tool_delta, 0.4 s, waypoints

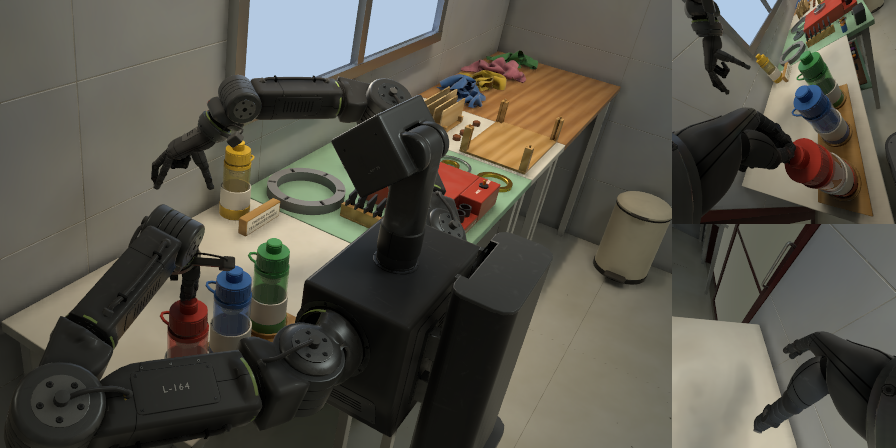R -209 664 1191, 0 100 0, -99 0 -15, 81, tips 13 -11 103, 20 89 104, 6 90 105, -8 34 56, -18 33 50. L -150 710 909, 0 100 0, 6 0 -100, 0, tips 14 -41 103, 20 -46 105, 6 -38 103, -9 -36 48, -19 -34 44. Base. Camera 1736, 7 51 86, 99 -13 0

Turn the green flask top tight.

R501500499500500500500t500501500i500500500m500500500r500500499l500500500 L501500477499500500500t500486493i498509497m499504497r500500500l500499499 B500500500
